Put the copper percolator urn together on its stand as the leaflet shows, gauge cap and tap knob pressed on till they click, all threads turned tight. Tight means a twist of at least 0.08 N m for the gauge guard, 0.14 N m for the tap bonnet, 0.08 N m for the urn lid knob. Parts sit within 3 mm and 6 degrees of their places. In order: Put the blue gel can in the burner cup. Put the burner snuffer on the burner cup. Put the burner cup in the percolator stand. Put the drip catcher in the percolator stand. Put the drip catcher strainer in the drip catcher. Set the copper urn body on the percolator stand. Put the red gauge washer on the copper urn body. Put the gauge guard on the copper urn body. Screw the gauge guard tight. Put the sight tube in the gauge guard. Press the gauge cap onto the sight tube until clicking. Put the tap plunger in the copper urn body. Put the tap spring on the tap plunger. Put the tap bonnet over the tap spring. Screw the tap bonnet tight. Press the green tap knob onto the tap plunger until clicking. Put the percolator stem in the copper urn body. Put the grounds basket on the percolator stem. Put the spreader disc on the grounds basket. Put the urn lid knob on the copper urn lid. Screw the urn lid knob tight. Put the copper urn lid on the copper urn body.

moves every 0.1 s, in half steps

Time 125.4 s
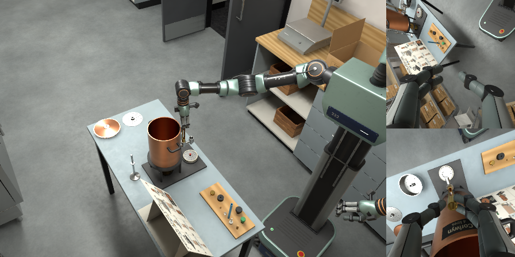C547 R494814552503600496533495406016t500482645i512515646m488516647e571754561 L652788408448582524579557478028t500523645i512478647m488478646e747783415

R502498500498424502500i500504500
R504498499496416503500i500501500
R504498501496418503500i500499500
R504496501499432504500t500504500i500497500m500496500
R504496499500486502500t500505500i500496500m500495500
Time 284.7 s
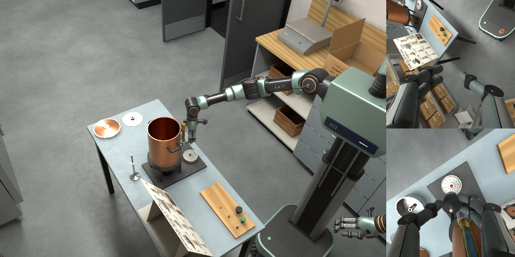C547 R505845558501600500501500400028t500477645i512522647m488523647e580764568 L645788391448582524579557478028t500523645i512478647m488478646e739783399

R500496502500550502500t500502499i500498499m500498499
R500496502500514502500t500499500i500501500m500501500
R500498502500464500500t500498500i500503500m500503500
R500498502500424500500t500497500i500503500m500504500
R502498502500402500500t500496500i500504500m500505500
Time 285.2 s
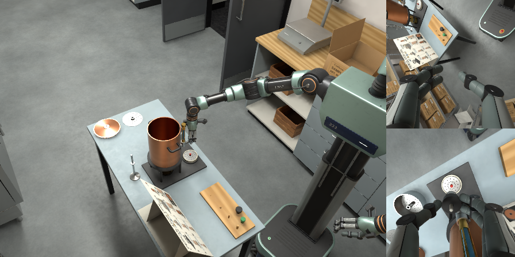C547 R504846558500600500523500403034t500474645i512525647m488526647e580764568 L645788391448582524579557478028t500523645i512478647m488478646e739783399

R502496500500392500500m500503500
R502496500500390500500i500503500m500501500
R504498499500392500500t500504500i500495500m500495500
R504498501500402500500m500490500
R502498502498418500500t500505500m500495500
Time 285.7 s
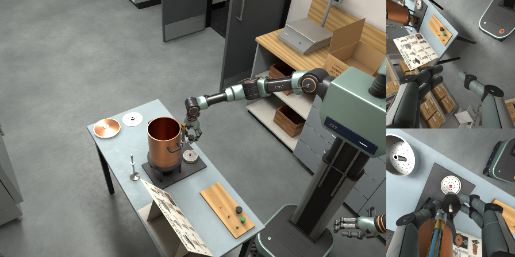C547 R504845558500600500593500463031t500475645i512523647m488523647e580764568 L645788391448582524579557478028t500523645i512478647m488478646e739783399

R502496500498450500500t500505500i500494500m500495500
R502496500500490502500t500503499i500498499m500498499
R502498502500542502500t500506498i500495498m500495498
R502498502500582500500t500507498i500495498m500494498
R502498500500602500500t500508498i500494498m500492498
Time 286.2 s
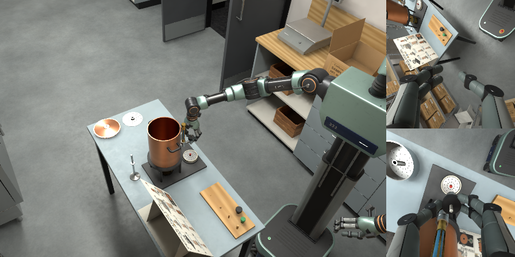C547 R504846558500600500580500440028t500477645i512521647m488523647e580764568 L645788391448582524579557478028t500523645i512478647m488478646e739783399

R502496500500604500500
R502496500500602500500i500493498
R502498500500602500500t500508497m500491497
R500498500500596500500t500509497i500492498m500490497
R500496500500584500500t500508498i500493498m500492498
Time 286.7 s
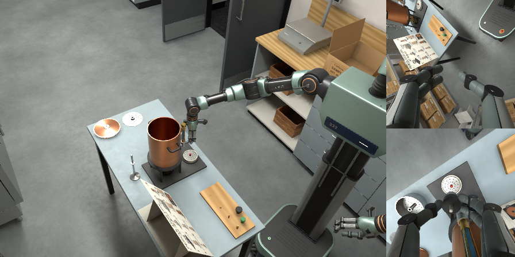C547 R505846558500600500501500400028t500477645i512521647m488523646e580764568 L645788391448582524579557478028t500523645i512478647m488478646e739783399

R500496502500552500500t500503500i500498500m500498500
R500496502500512502500t500499500i500501500m500501500
R500496502500464502500t500498500i500502500m500503500
R500498502500424500500t500497500i500503500m500504500
R500498502500400500500t500496500i500504500m500505500
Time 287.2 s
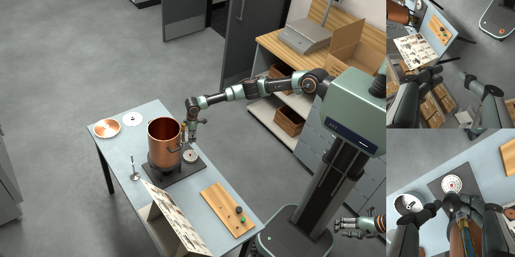C547 R504846558500600500523500403034t500474646i512525647m488526647e580764568 L645788391448582524579557478028t500523645i512478647m488478646e739783399

R502498500500392500500m500503500
R504496499500390500500
R504498499500392500500t500505500i500494500m500495500
R504498501500400500500
R502498500500416500500m500494500
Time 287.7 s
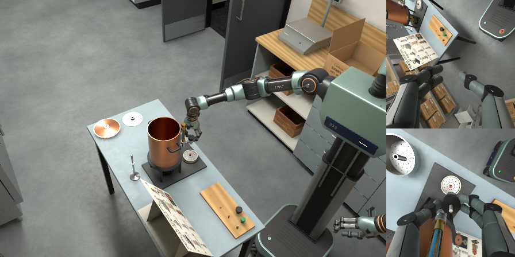C547 R504846558500600500593500463031t500475646i512522647m488525647e580764568 L645788391448582524579557478028t500523645i512478647m488478646e739783399

R502496500500450500500t500501500i500495500m500494500
Rt500503499i500497499m500498499
Rt500507498i500494498m500496499
Rt500512496i500492497m500494497
Rt500513496i500491497m500492498
Ri500491497
R502496500500510500500m500492498
